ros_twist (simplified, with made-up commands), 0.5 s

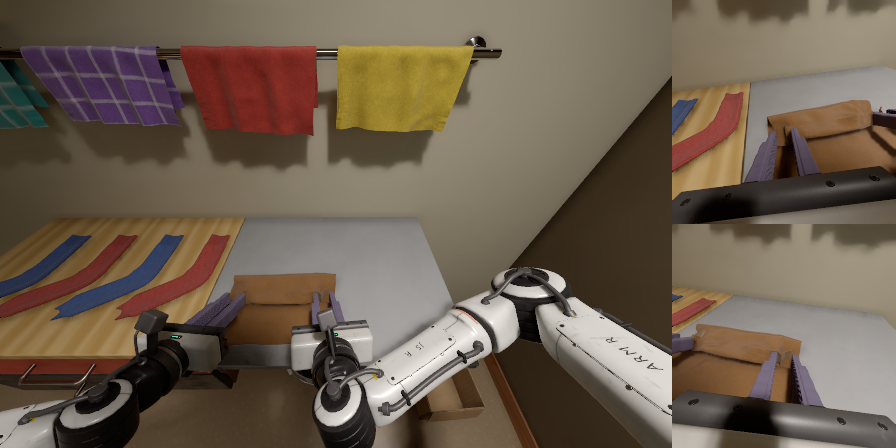R 417 28 791, 85 14 -51, 13 -99 -7, 26. L 414 233 792, 85 -13 -50, -11 -99 7, 26. Base. Head 0 42. Camera 154 0 1258, 74 0 -67, 0 -100 0

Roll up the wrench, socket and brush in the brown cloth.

right_twist: {linear: {x: -0.018, y: -0.014, z: 0.026}, angular: {x: -0.01, y: 0.15, z: 0.02}}
right_gripper: {position: 0.030}
left_twist: {linear: {x: -0.004, y: 0.003, z: 0.007}, angular: {x: 0.00, y: 0.03, z: 0.00}}
left_gripper: {position: 0.030}
cmd_vel: {linear: {x: 0.000, y: 0.000}, angular: {z: 0.000}}
head: {pan: 0.00, tilt: 0.00}
